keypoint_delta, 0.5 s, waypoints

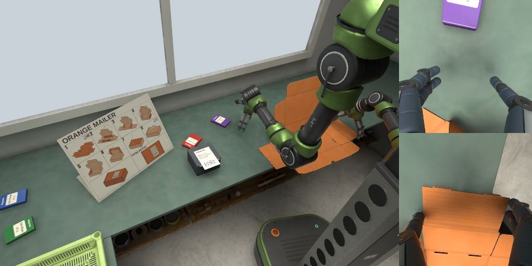R 796 875 971, 0 100 0, 61 0 -79, 126, tips 0 -84 140, 12 82 142, -12 79 143. L 251 841 980, -8 100 3, 50 2 87, 92, tips 0 55 146, 12 -54 147, -12 -53 147. Base. Camera 1685, 0 68 73, 100 0 0

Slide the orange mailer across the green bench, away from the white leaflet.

R501502497501502493502500506t500505503i500497501m500500500 L500500500503500504498500496t500500500i500500500m500500500 B500500500
